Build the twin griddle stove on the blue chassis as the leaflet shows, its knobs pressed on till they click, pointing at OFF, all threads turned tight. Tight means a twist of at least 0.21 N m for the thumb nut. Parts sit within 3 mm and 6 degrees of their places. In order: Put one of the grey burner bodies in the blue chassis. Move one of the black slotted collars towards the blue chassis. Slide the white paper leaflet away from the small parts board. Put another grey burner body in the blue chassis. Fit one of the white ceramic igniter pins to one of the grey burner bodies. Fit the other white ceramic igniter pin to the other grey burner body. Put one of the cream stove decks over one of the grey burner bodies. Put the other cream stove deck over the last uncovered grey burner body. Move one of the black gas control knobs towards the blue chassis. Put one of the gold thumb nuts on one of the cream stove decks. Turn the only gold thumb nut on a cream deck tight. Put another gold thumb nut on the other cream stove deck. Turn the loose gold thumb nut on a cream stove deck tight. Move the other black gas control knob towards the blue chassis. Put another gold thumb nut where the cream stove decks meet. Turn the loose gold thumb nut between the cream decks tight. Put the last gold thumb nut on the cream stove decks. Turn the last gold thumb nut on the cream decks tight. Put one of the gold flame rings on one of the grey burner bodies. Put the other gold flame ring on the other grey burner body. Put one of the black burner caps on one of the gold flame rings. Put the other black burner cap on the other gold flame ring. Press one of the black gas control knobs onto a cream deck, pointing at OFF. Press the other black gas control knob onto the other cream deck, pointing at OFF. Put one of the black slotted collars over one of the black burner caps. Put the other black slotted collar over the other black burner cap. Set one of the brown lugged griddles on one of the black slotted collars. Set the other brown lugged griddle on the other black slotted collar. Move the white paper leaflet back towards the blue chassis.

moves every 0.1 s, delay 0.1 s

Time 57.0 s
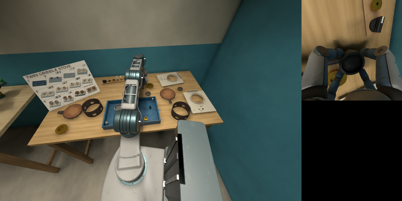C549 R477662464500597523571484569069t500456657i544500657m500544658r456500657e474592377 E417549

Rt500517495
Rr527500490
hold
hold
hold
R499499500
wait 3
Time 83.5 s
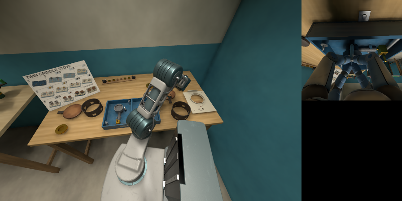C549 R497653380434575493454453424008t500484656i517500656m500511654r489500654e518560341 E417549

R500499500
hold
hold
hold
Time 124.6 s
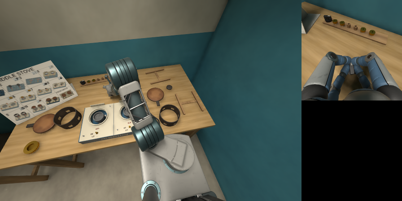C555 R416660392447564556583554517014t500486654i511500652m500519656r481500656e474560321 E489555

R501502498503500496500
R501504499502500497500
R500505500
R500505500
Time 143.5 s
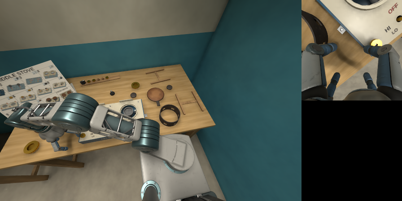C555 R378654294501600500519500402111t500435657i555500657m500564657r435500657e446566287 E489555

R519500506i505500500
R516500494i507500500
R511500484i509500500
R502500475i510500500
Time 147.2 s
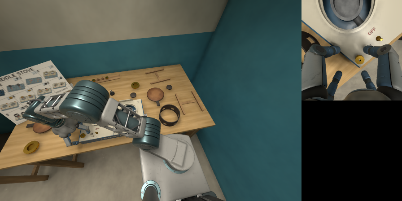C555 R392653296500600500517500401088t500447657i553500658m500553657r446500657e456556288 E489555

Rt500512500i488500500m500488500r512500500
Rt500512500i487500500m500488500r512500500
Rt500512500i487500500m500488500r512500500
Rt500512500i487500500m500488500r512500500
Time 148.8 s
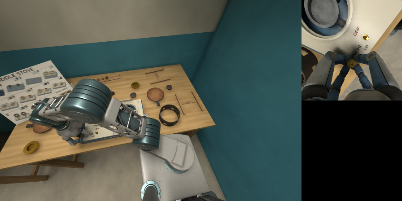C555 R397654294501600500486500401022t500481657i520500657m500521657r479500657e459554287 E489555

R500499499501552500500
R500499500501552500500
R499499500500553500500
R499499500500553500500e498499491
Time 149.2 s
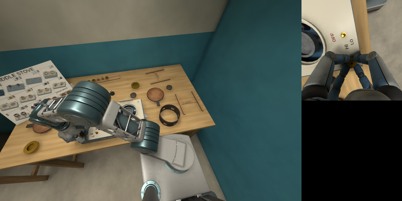C555 R397654294500600500422500438021t500481657i520500657m500521657r479500657e459554285 E489555

R499499500500553500500
R500499500500553500500
R500499500500552500500
R500499500501552500500
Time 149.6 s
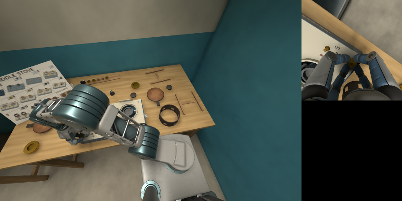C555 R397654294500600499402500518021t500481657i520500657m500521657r480500657e458554281 E489555

R500499500501553500500
R500499501500553500500
R500499501500553500500
R500499501500554500500
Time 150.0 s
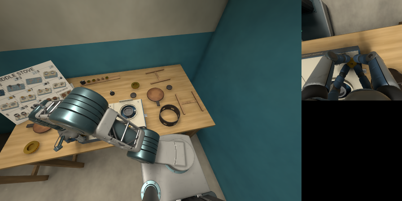C555 R396654294500600500440500580021t500481657i519500657m500521657r480500657e457554279 E489555

R500499501500554500500
R500499501500554500500
R500499501500542500500
R501499500500522500500
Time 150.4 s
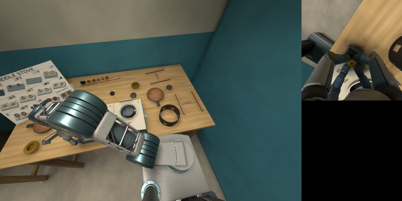C555 R396654294500600500501500600021t500481657i519500657m500521657r480500657e457554277 E489555

R501499500500508500500
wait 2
Rt500518490r529500482
hold
R500499500500501500500t500509495i484500492m500485492r515500492
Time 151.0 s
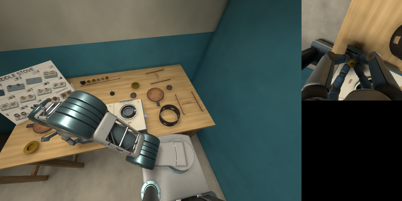C555 R396654294500600500512500599021t500481657i519500657m500521657r480500657e457554277 E489555

Rt500501500i499500500m500501500r500500501
R500498499500501500500t500498500i502500500m500502500r498500500
Rt500496500i504500500m500504500r496500500
R500491501t500489500i511500499m500510500r490500499
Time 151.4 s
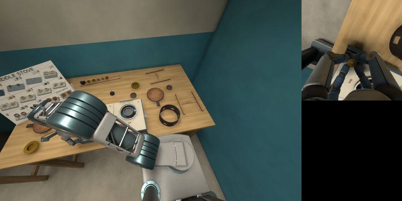C555 R396654294500600500512500599027t500478657i522500658m500524657r477500658e457554277 E489555

R500479503500500501500t500481500i520500499m500520499r481500499
R500472515501499502500i516500500m500515500r485500500
R499473534503498503500t500491500m500508500e509496508
R499481552504498505500e507499516
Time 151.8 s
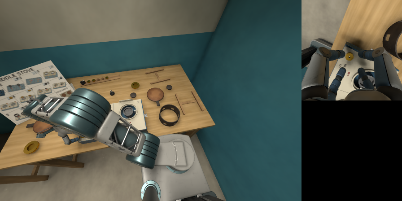C555 R396645298498600501511499599060t500461657i539500658m500540657r461500657e460552277 E489555

R499489563504498506500
R500496568505497508500
R500500570507496510500
R500502569509495511500
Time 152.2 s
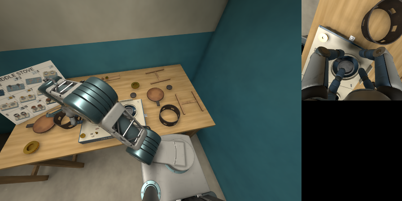C555 R395641328486599508507493599061t500460657i540500658m500540657r460500657e463552290 E489555

R500503569510495512500
R500504569511495514500
R501503569513495515500
R501503569514494515500
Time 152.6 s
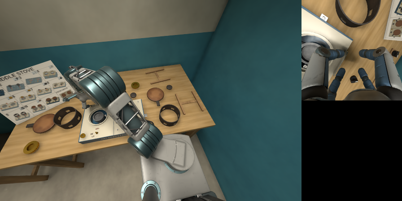C555 R394642354470593519502480598061t500460657i540500658m500540657r460500657e466553299 E489555

R500503568514494515500
R500504569513495515500
R500504569513495514500e506517539
R499504569513495513500
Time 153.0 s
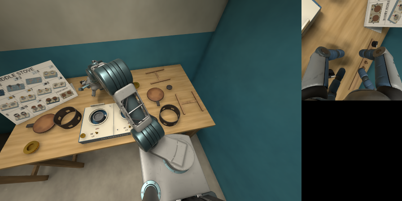C555 R394643383450580533501462593061t500460657i540500658m500540657r460500657e470556313 E489555

R499504568512496512500
R499505569510497510500
R499506569508498509500
R498511564507498508500
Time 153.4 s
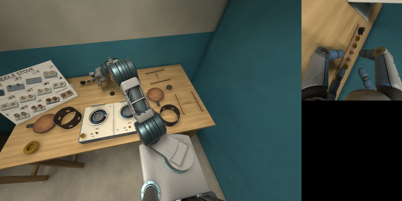C555 R393645416437565542503448585061t500460657i540500658m500540657r460500657e472571337 E489555

R499516557506498506500
R499521542505499504500
R498524524503499503500
R497520508
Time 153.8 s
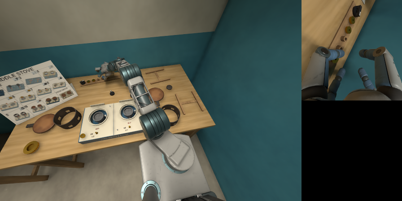C555 R393652434433559545504443582061t500460657i540500658m500540657r460500657e474585349 E489555

R498510502
hold
hold
hold
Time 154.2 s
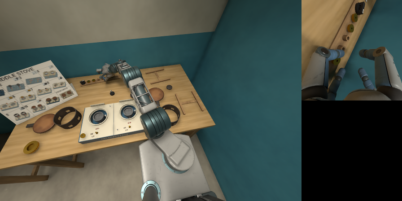C555 R392655435432558545505442582061t500460657i540500658m500540657r460500657e475591352 E489555

R500508499500500501500
R500514499
R501515500
R500509500
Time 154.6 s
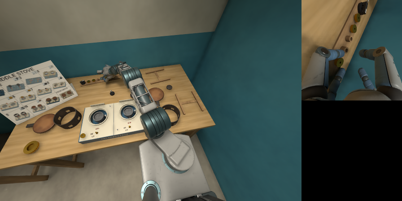C555 R392660435431557545505442582061t500460657i540500658m500540657r460500657e475594353 E489555

hold
R500501500
hold
hold
R502502499500501500500t500511500i488500500m500488500r512500500
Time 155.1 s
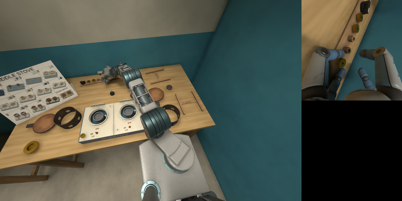C555 R392661435431557545505442582061t500460657i540500658m500540657r460500657e474594353 E489555

R503504498
R503503498t500512500i487500500m500488500r512500500
Rt500502500i496500499m500497499r503500499
Rt500503498i495500497m500495497r506500497
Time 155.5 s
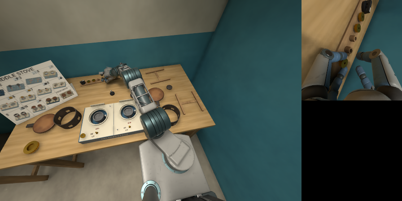C555 R393662435432557545506442581039t500470658i528500658m500528657r469500658e474594353 E489555

Rt500505497i492500496m500492496r511500495
Rt500507497i492500496m500492496r512500495
Rt500507498i493500498m500493498r512500496
Rr511500496
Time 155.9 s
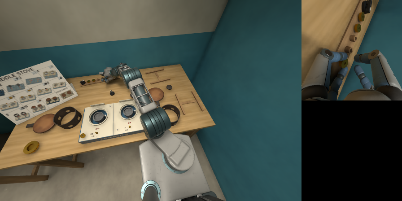C555 R393662435432557545506442581032t500471657i521500654m500521653r471500657e474593353 E489555

R502494498
R507484494500499499500
R517476484500497499500
R531476472499495498500e517456484
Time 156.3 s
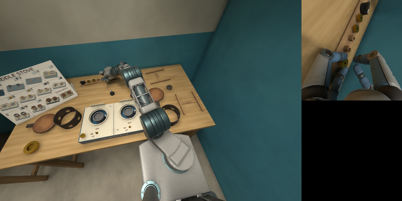C555 R397657432431558544504442581029t500471657i518500653m500518653r471500657e477586351 E489555

R541480462499492497500e524454483
R546483457498489496500e529458483
R548486455498486496500
R548488455498483497500
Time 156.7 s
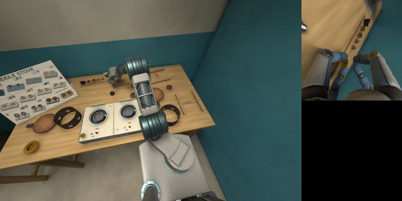C555 R415649414429561534490443582028t500471657i518500653m500518653r471500657e488568343 E489555

R549490455498480497500
R550490455497478498500
R549489455498477499500
R549489455498477501500
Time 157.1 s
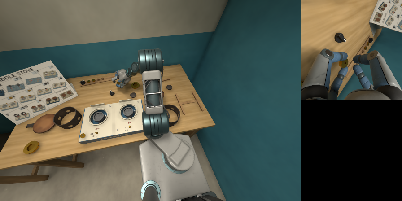C555 R435645395424564511465445576028t500471657i518500653m500518653r471500657e503559341 E489555

R549490455498478502500
R550490455499480503500
R550491454499482504500
R549492454499484504500
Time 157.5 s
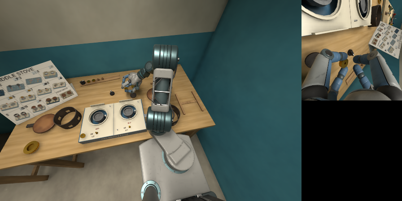C555 R453641378422562492450444566028t500471657i518500653m500518653r471500657e513556340 E489555

R547497457499487503500
R542504461499490503500e523497492
R531512470499493502500
R518519482499495501500
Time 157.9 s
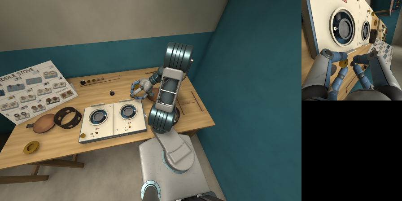C555 R472642360421557479443442558028t500471657i518500653m500518653r471500657e526553336 E489555

R509518492
R503510497
hold
R500500500t500507497r510499497
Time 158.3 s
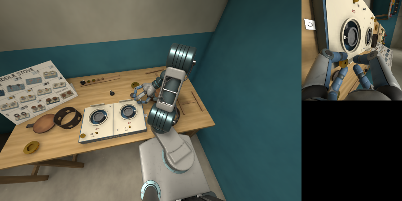C555 R474647358421557477442442557028t500471657i518500653m500518653r471500657e529555338 E489555

hold
hold
Rr511499496
hold
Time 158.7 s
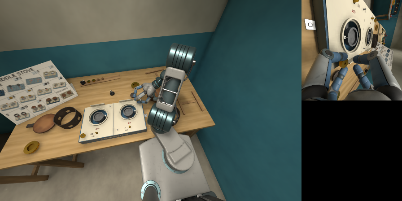C555 R474647358421557477441442557027t500472656i518500653m500518653r470500657e529555338 E489555

R499501499500499498500
R499502499501498498500
R499503499
R500504500
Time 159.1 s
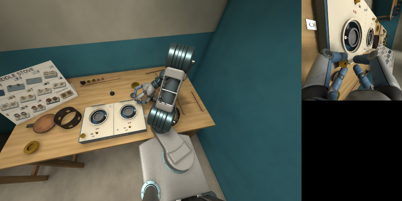C555 R474648358423559476439443555027t500472656i518500653m500518653r470500657e528555338 E489555

R500505500
R500505500
R500504500
R500504500
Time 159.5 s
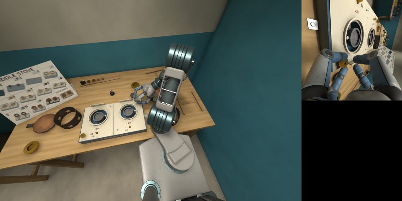C555 R474649358423559476439443555027t500472656i518500653m500518653r470500657e528556339 E489555

R500505500
hold
hold
R500502500
hold
